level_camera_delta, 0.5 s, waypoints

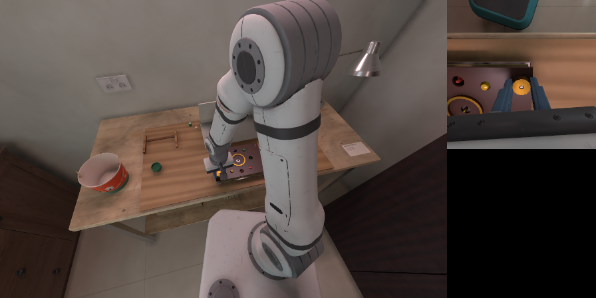R -19 651 336, 0 100 0, -95 0 -31, 27. Base. Head 5 54. Camera 1543, 0 81 59, 100 0 0

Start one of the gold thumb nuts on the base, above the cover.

R500501500500613500474 B500500500 E500500
